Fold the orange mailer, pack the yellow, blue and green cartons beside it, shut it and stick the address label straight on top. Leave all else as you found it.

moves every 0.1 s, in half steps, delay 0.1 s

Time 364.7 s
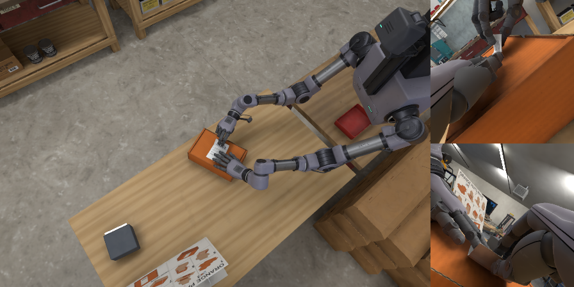C564 R518820403465571438466429438005t515538625i521557625m505557625r488543556l472540551e620797467 L530838376476595520574531440030t555396574i530356596m505346601r480355597l456380588e635794372

Rt500486499i501508501r500499505l501498507 Li499504504r500502502
Rt500490499r500499506 Lm500504505
Rl500500503 Li499504504
Ri500499500r500499504 Li499504505
Rt500499500l500500501
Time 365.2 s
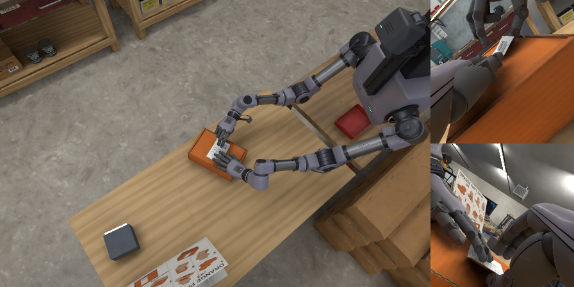C564 R518820403465570438466429439030t515522623i522567626m505566625r489541564l473538559e620797467 L530838376476595520573531440029t555396574i530357597m505346602r480356598l456380588e635794372

Rt500503501 Li499504505
Rt500505501 Li500502503
Rt500505501 Li500502502
hold
Rt500502500 Li500502501
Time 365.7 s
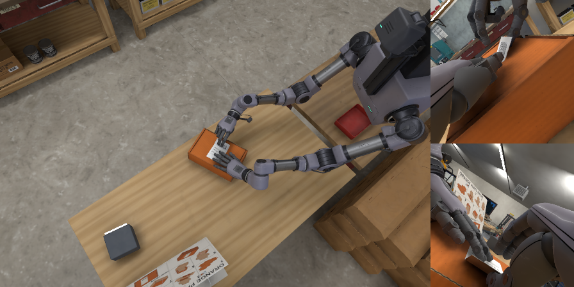C564 R518820403465571438466429438026t515525624i522566626m505566625r489540565l473538559e620797467 L530838376475595520573532440029t555396574i530358598m505346602r480356598l456380588e635794372

R502500499t500501500 Li500501501
R504502499
hold
Lr500501502
Li500501501
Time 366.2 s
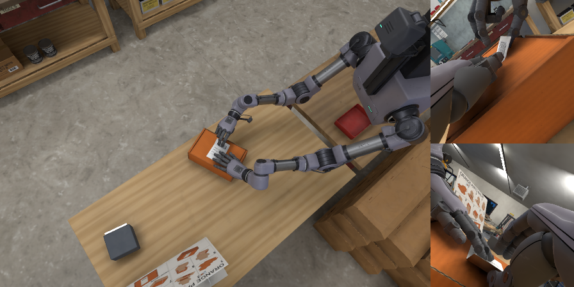C564 R519820403465571438466429438025t515527624i522566626m505566625r489540565l473538559e620798467 L530838376476595520573531440029t555396574i530358598m505346602r480355597l456379588e635794372

R501498502 Lm500505505
R508498512
R513500523 Lr500501501
R516500526 Li500500501
R512496528
